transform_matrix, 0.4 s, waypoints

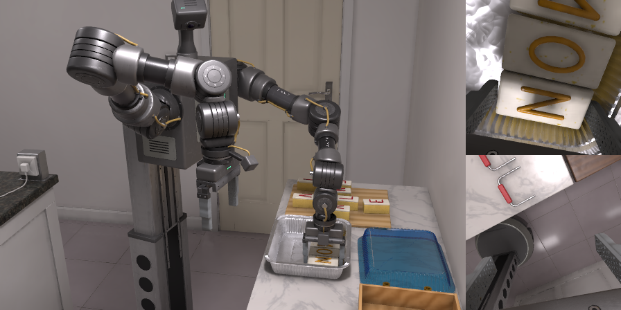R 412 -481 419, 0 0 -100, 0 -100 0, 110. L 501 -5 48, 0 0 -100, 97 25 0, 97. Base. Camera 910 -1368 932, -43 83 -35, 89 45 -3
right matrix: 1.000 0.000 0.000 0.412 0.000 -1.000 0.001 -0.481 0.000 -0.001 -1.000 0.419; gripper: 0.110
left matrix: -0.246 0.969 -0.001 0.501 0.969 0.246 0.002 -0.005 0.002 -0.001 -1.000 0.048; gripper: 0.097
base: 0.000 0.000 0.000

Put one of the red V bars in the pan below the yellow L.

left matrix: -0.246 0.969 -0.001 0.497 0.969 0.246 0.001 0.020 0.001 -0.001 -1.000 0.095; gripper: 0.110
